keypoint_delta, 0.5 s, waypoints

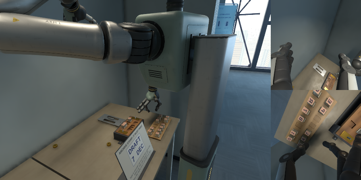R 108 526 934, 0 100 0, -98 0 -21, 38, tips 0 -29 145, 23 102 129, 0 27 147, -23 102 129. L -272 -34 818, -14 43 89, 99 1 15, 126, tips 0 76 145, 23 -74 147, 0 -74 147, -23 -74 147. Base. Camera 1423, -1 37 93, 100 3 0

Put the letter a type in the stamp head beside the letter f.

R554547528492499464510500537t500500500i500500500m500500500r500499500 L501500501500500499500499499
